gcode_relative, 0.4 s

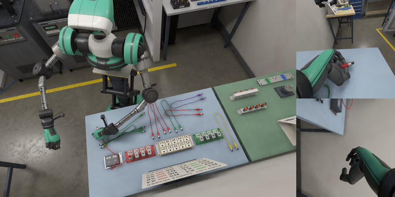R 636 -215 1012, 65 -33 -68, 44 90 0, 14, tips 17 26 106, 17 67 108, 6 43 74, -10 40 66, -21 39 59. L 445 -18 861, -35 -34 -87, -69 72 0, 2, tips 18 -34 106, 18 -58 108, 6 -45 63, -10 -42 56, -22 -42 51. Base. Camera 703 451 2021, -46 -12 -88, -20 98 -3

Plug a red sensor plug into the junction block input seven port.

T2 G91 G1 X0.0 Y-0.2 Z27.1 A0.0 B0.0 C0.0 S0.0
T2 M100 (thumb) -0.1 2.5 1.5
T2 M100 (index) -0.5 -2.5 1.1
T2 M100 (ring) 0.3 -0.8 -0.9
